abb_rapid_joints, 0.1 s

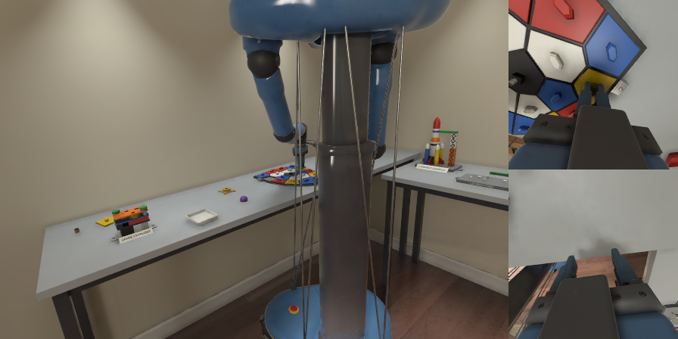R joints 13 -1 114 0 -113 -45, 409 -291 68, 1 0 -100, 53 -85 0, 66. L joints -28 32 59 0 -92 76, 559 -39 27, 0 0 -100, 75 -67 0, 12. Torso joints 699. Base. Camera -934 365 445, 96 -8 -26, -10 -99 -8
T_ROB_R: MoveAbsJ [12.8,-0.9,113.9,-0.1,-112.8,-44.9], vmax, fine, tool0;
T_ROB_R: g_MoveTo 66.3;
T_ROB_L: MoveAbsJ [-28.0,32.4,59.2,-0.1,-91.5,76.3], vmax, fine, tool0;
T_ROB_L: g_MoveTo 11.6;
Set_torso [699.5];
Set_base [0.0,0.0,0.0];

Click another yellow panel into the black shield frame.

T_ROB_R: MoveAbsJ [12.8,-0.2,112.8,-0.1,-112.7,-44.9], vmax, fine, tool0;
T_ROB_L: MoveAbsJ [-27.8,33.6,53.9,0.1,-87.4,76.0], vmax, fine, tool0;
T_ROB_L: g_MoveTo 0.0;
Set_torso [698.6];
Set_base [-0.3,0.1,0.0];
